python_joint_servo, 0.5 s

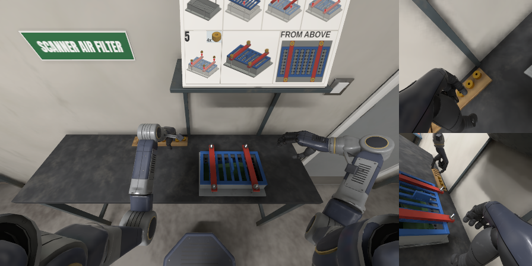R joints 63 38 -21 77 76 -106 -73, 453 -378 181, 21 31 -93, 53 76 38, 65, tips 15 7 124, 21 86 126, 4 87 125, -12 87 122, -28 89 109. L joints -10 23 7 91 2 -78 -7, 554 142 98, 0 0 -100, -98 18 0, 25, tips 15 -19 124, 15 -75 125, 6 -44 74, -10 -40 66, -21 -39 59. Torso joints 687. Base. Head 0 49. Camera 111 -1 685, 66 0 -75, 0 -100 0
right.servo_j([1.091, 0.659, -0.358, 1.348, 1.330, -1.854, -1.270])
right.gripper.move(0.065)
right.move_thumb(0.015, 0.007, 0.124)
right.move_index(0.021, 0.086, 0.126)
right.move_middle(0.004, 0.087, 0.125)
right.move_ring(-0.012, 0.087, 0.122)
right.move_little(-0.028, 0.089, 0.109)
left.servo_j([-0.182, 0.409, 0.127, 1.590, 0.035, -1.356, -0.129])
left.gripper.move(0.025)
left.move_thumb(0.015, -0.019, 0.124)
left.move_index(0.015, -0.075, 0.125)
left.move_middle(0.006, -0.044, 0.074)
left.move_ring(-0.010, -0.040, 0.066)
left.move_little(-0.021, -0.039, 0.059)
torso.move(0.687)
base.move(0.000, 0.000, 0.000)
head.move(0.001, 0.850)

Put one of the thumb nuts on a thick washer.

right.servo_j([1.092, 0.659, -0.358, 1.349, 1.330, -1.855, -1.269])
right.gripper.move(0.064)
right.move_thumb(0.015, 0.006, 0.124)
right.move_ring(-0.013, 0.087, 0.122)
left.servo_j([-0.082, 0.564, 0.170, 1.302, -0.012, -1.213, -0.133])
left.move_thumb(0.015, -0.020, 0.124)
